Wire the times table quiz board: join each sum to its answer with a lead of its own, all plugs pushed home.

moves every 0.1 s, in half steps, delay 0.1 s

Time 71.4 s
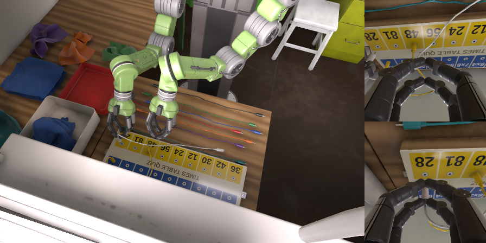C561 R448707354485586451595500470000t518494647i518506647m482509647r482491648e485687449 L486692347481588457591500460000t518506646i518493646m482493646r482506646e552675414

hold
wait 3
R504496500 L504498500
hold
hold
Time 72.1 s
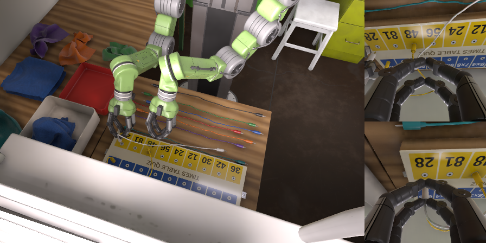C561 R449707354485586451595500470000t518494647i518506647m482509647r482491648e485688449 L486692347481588457591500459000t518506646i518493646m482493646r482506646e552675414

hold
R500504502502500500500
R500510502504500500500
R500516502506502498500
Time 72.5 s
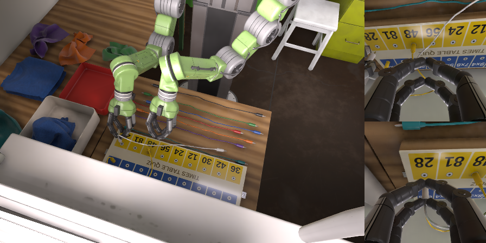C561 R449708354485586451595500470000t518494647i518506647m482509647r482491648e485687449 L486692346481588457591500460000t518506646i518493646m482493646r482506646e552675414

R500518502
R500518502502500500500 Li500503499
R502516502
R502514502
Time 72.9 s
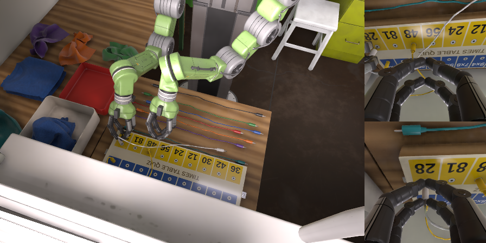C561 R448712354485587454595500469000t518494647i518506647m482509647r482491648e485688449 L486692346481588457591500460000t518506646i518493646m482493646r482506646e552675414

R502510502
R502506502 Li500504498
hold
hold
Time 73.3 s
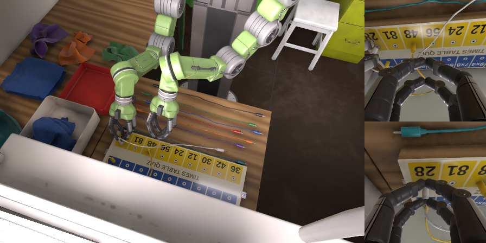C561 R448713354485587453595500469000t518494647i518506647m482509647r482491648e485688449 L486692347481588457591500459000t518506646i518493646m482493646r482506646e552675414

R502508502
R502516504
R502524506
R502528506
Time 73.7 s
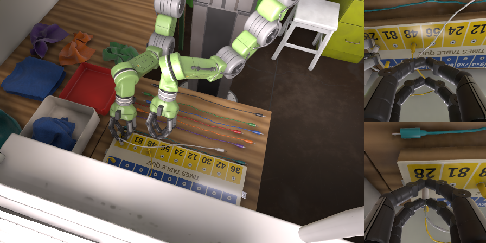C561 R449714355485587453595500469000t518494647i518506647m482509647r482491647e485688450 L486692346481588457591500460000t518506646i518493646m482493646r482506646e552675414

R504534506
R504540506
R502534506
R502530506
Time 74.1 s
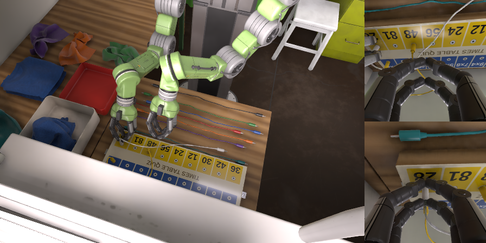C561 R449716355484586451595500469000t518494647i518506647m482509646r482491647e486689452 L487692347481588457591500459000t518506646i518493646m482493646r482506646e552675414

R502520504
R502508502
R502498500
R502490500
